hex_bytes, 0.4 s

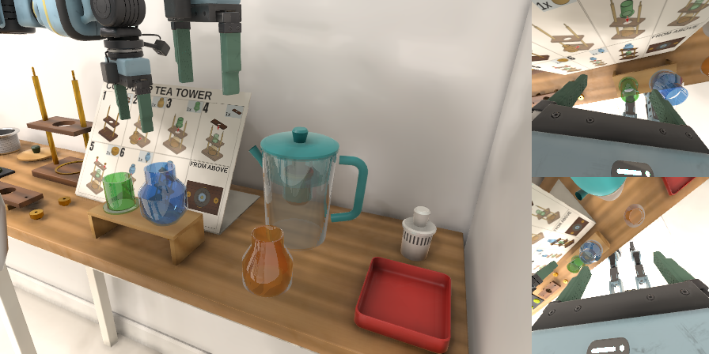R -82 80 515, 0 100 0, 63 0 -78, 110. L -264 192 720, 0 100 0, 63 0 -78, 110. Base. Camera 412, 0 41 91, 100 0 0

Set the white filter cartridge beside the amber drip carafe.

8008008008008008000008008008008008008000008AE9A67D0
